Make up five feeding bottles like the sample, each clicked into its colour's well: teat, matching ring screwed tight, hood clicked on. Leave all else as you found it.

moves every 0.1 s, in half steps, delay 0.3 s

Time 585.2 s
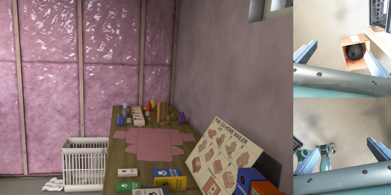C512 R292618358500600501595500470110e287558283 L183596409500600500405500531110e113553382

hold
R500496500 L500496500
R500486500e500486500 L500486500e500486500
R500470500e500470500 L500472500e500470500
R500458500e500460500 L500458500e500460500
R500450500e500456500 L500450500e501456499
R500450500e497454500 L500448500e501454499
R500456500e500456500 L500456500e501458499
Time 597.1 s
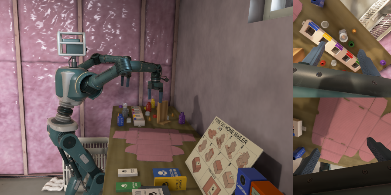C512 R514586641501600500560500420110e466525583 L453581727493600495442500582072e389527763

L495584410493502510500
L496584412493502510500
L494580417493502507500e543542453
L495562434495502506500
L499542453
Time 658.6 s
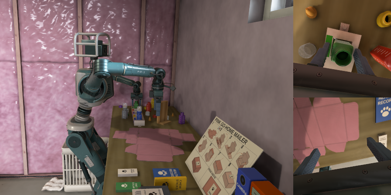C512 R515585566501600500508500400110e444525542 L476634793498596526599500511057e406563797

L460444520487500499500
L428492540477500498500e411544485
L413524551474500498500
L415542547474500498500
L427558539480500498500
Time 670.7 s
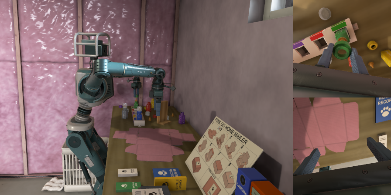C512 R515585566501600500508500400110e444525542 L475612792501600500550500587039e400563797

L500534500501480501500
L500522500501480501500
L500514500500488500500
L500512500
L500510500
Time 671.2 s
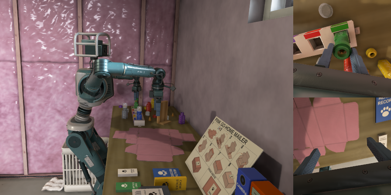C512 R515585566501600500508500400110e444525542 L475620793500600500534500594039e400563797

L500506500
hold
hold
L500504500500548500500
L500504500500594500500
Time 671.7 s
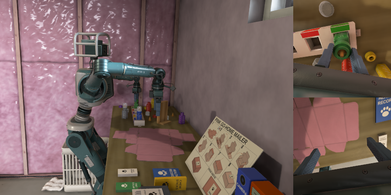C512 R515585566501600500508500400110e444525542 L475623792500600500529500596039e400563797

L500504500500610500500
L500504500500612500500
L500504500500614500500
L500504500500614500500
Re499500499 L499504499500612500500e499508499
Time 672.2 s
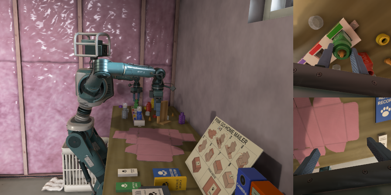C512 R515586566501600500508500400110e444525542 L475623793500600500582500558039e400563797

L499504499500612500500
L499504499500614500500
L499504499500614500500
L499504499500612500500
L499504499500612500500
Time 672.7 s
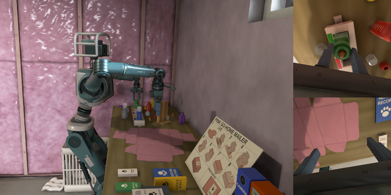C512 R515585566501600500508500400110e444525542 L476623793500600500590500456039e400563797

L499504499500614500500
L497504500500614500500
L497504500500612500500
L497504500500612500500
L497504500500612500500
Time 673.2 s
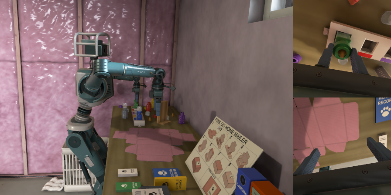C512 R515586566501600500508500400110e444525542 L476623792500600500505500400039e400563797

L499504501500612500500
L499504501500612500500e501504499
L499504501500614500500
L499504501500614500500
L499504501500612500500
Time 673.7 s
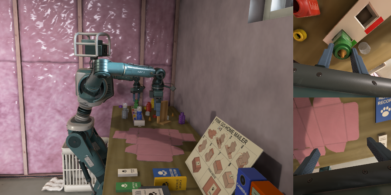C512 R515586566501600500508500400110e444525542 L476623792500600500415500447039e400562797

L499504501500612500500
L499504501500612500500
L499504501500612500500
L500504500500612500500
Re501500499 L500504500500612500500e499506499
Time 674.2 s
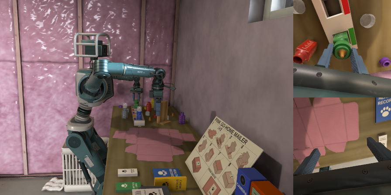C512 R515585566501600500508500400110e444526542 L475624792500600500413500549039e400563797

L500504500500606500500
L500504500500568500500
L500504500500524500500
hold
hold
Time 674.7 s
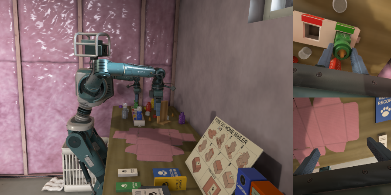C512 R515585566501600500508500400110e444526542 L475624792500600500493500600039e400563797

L500502500500500500510
L500502500500492500500
L500500500500452500500
L500498500500410500500
L500498500500392500500
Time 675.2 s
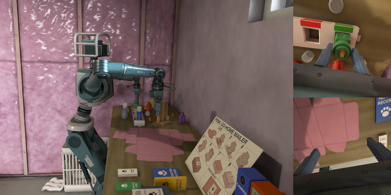C512 R515586566501600500508500400110e444526542 L475624792500600500497500600048e400563797

L500500500500390500500
L500500500500390500500
L500500500500388500500
L500500500500388500500
L500500500501388499500
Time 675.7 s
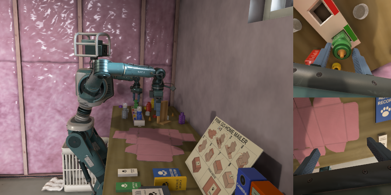C512 R515585566501600500507500400110e444526542 L475624792500600500421500561049e400563797

L500500500501388499500e497506500
Re499496501 L500500500499388499500
Re497492500 L500500500499390499500e500504500
L500500500500390500500
L500500500500388500500
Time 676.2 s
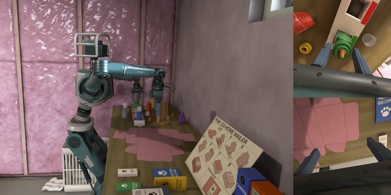C512 R515586566501600500507500400110e444526542 L475624792500600500408500460049e400563797

L500502500500388500500
L500500500500388500500
L500500500500388500500
L500500500500390500500
L500500500500390500500
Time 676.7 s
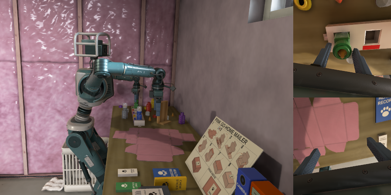C512 R515586566501600500508500400110e444525542 L475624792500600500491500400049e400563797

L500500500500388500500
L500500500500388500500
L500500500500388500500
L500500500500388500500e501504499
L500500500500390500500
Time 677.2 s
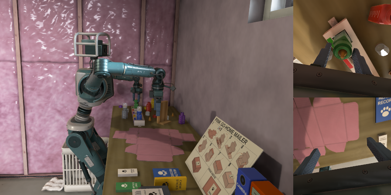C512 R515585566501600500508500400110e444525543 L475624792500600500583500444049e400563797

L500500500500390500500
L500500500500388500500
L500500500500388500500
L500500500500388500500
L500500500499396499460
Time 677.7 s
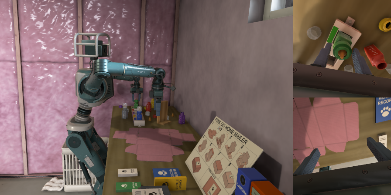C512 R515585566501600500508500400110e444525543 L475624792500600500589500546049e400563797

L500500500499436499460
L500500500500478500460
L500500500500498500460
hold
hold
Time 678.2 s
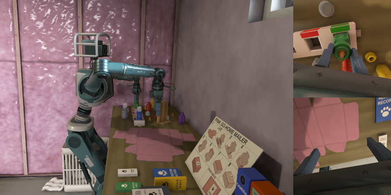C512 R515585566501600500508500400110e444525543 L475624792500600500527500596039e400563797

hold
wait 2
L500500500500546500500
L500500500500594500500
L500500500500610500500
L500500500501612501500
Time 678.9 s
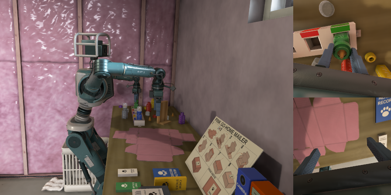C512 R515585566501600500508500400110e444525543 L475624792500600500532500595038e400563797

L501500499501612501500
L500500500500612500500
L499500499500612500500
L499500499500610500500
L499500499500610500500
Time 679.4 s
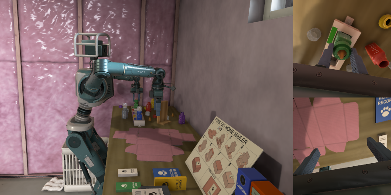C512 R515585566501600500508500400110e444525543 L476624793500600500598500519038e400562797

L499500499501612499500
L499500499500612500500
L499500499500612500500
L499500499501612499500
L497500500500612500500e496504499
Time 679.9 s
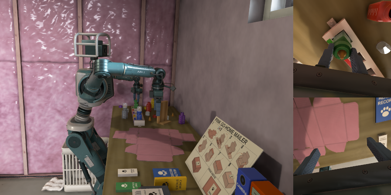C512 R515586566501600500507500400110e444525543 L476624792500600500564500423038e401562797

L497500500500610500500
L497500500500610500500
L497500500499612499500
L497500500500612500500
L499500501500610500500
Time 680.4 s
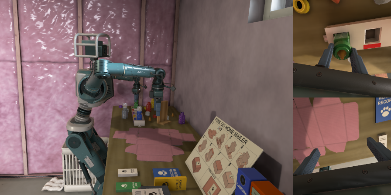C512 R515586566501600500507500400110e444526543 L476624792500600500464500407038e401562797

L499500501499610499500
L499500501500612500500
L499500501500612500500
L499500501500612500500
L499500501500612500500
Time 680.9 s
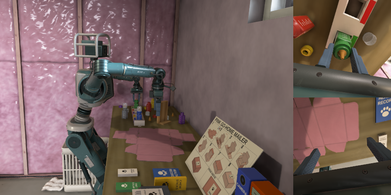C512 R515586566501600500508500400110e444526543 L476624792500600500401500486038e401562797

Re501500499 L499500501500610500500e500508500
L499500501500610500500
L501500501500618500500
L500500500500606500500
L500500500500564500500
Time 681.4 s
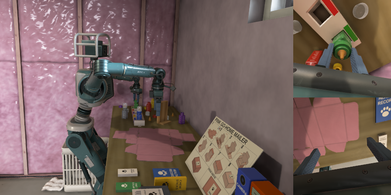C512 R515585566501600500508500400110e444526543 L475624792500600500438500578038e400562797

L500500500500522500500
L500500500500504500500
hold
L500500500500500500511
hold
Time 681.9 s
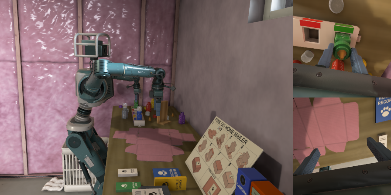C512 R515586566501600500508500400110e444526542 L475625792500600500497500600038e400562797

hold
hold
L500500500500492500500
L500500500500456500500
L500500500500416500500
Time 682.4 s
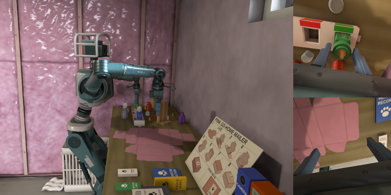C512 R515586566501600500508500400110e444526542 L475625792500600500497500600049e400562797

L500500500500400500500
L500500500500396500500
L500500500500396500500
L500500500499396501500
L500500500499396499500
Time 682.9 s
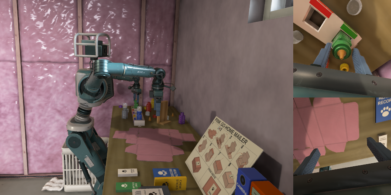C512 R515585566501600500508500400110e444526542 L475625792500600500439500579049e400562797

L500500500500396500500
L500500500500396500500
L501500499500396500500
L500500500500396500500
L500500500500402500500
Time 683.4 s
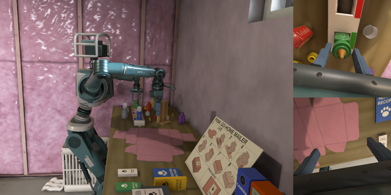C512 R515585566501600500508500400110e444526542 L475625792500600500400500491049e400562797

L500500500500440500500
L500500500500480500500
hold
L500500500500500500460
L500500500500500500460
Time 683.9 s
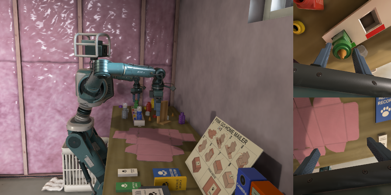C512 R515585566501600500508500400110e444526542 L475625792500600500435500424049e401562797

L500500500500500500460
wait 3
L500500500500500500460
L500500500500500500490
L500500500500500500490
L500500500500500500490
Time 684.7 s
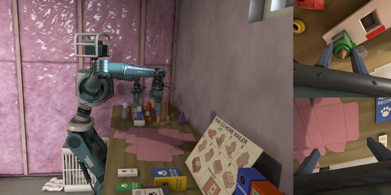C512 R515586566501600500508500400110e444526542 L475625792500600500435500424040e401562797

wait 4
L500500500500540500500
L500500500500578500500
L500500500500590500500
L500500500500592500500
L500500500500592500500
L500500500500592500500
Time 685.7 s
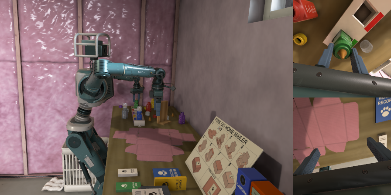C512 R515586566501600500508500400110e444526542 L476625792500600500411500454039e401562797

L500500500500592500500
L499500499500588500500
L499500499500574500500
L499500499500558500500
L499500499500538500500
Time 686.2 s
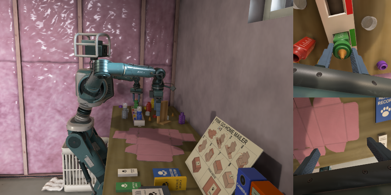C512 R515586566501600500508500400110e444526542 L476625792500600500408500539039e401561797

hold
hold
L499500499500508500518
hold
hold
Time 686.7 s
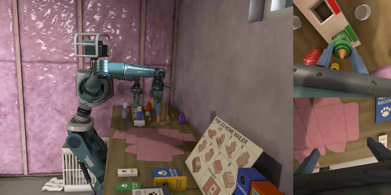C512 R515586566501600500508500400110e444526542 L476625792500600500425500566039e401561797

hold
hold
hold
L500478500
L496458499500502500497
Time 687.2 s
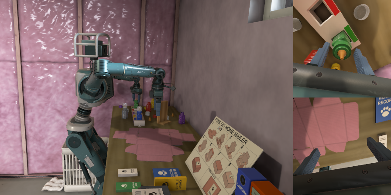C512 R515586566501600500508500400110e444526542 L475625792500600500427500568057e401561797

L468460485500510500500
L438476471500516500500e439496493
L422506464500520500500
L422536464500520500500
L439564472499516501500
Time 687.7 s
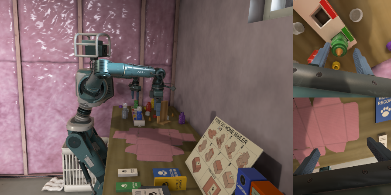C512 R515586566501600500508500400110e444526542 L471618790500600500430500572054e397560796

L465576482499510501500
L485568492
L496548499
L500524500
hold
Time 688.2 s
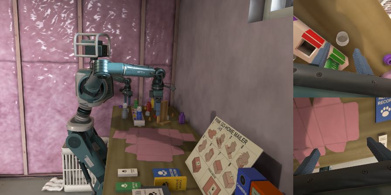C512 R515585566501600500507500400110e444526542 L455631783500600500441500581054e382558793

L500500500
hold
L500502500
L500516500
L499530501
L499538501
L501538501
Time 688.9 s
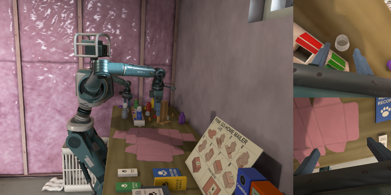C512 R515585566501600500508500400110e444526542 L455636783500600500441500581054e384557793

L500532500e507512504
L500520500e504510501
L501508501
L500502500
hold
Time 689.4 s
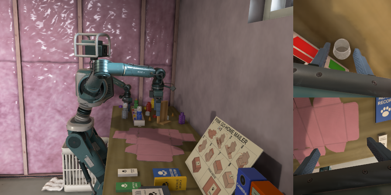C512 R515586566501600500508500400110e444526542 L454646783500600500441500581054e387559794

L500500500499500499477
hold
L500500500
hold
hold
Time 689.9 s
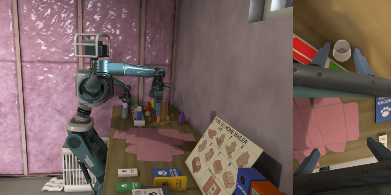C512 R515585566501600500508500400110e444526543 L454647783500600499441501581050e387559794

hold
L500500500501500501494
hold
hold
L500478500
L500452500
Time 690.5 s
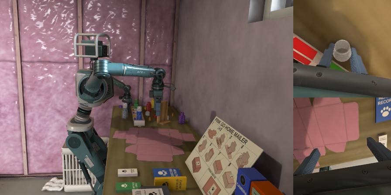C512 R515585566501600500508500400110e444526543 L454647783500600499441500581036e387559794

L499428499
L501410499499500499500
L507400504500498497500
L519400509503494497500e496506499
L542414516505484494500e522514509
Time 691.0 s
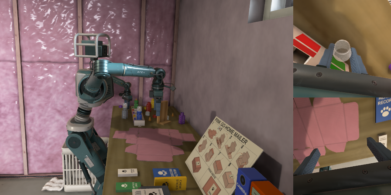C512 R515585566501600500508500400110e444526543 L454637783500600500441500581036e384558793

L567434528509476490500
L581468536515470487500
L580498537515470487500
L551522524509482490500
L519534509504494496500
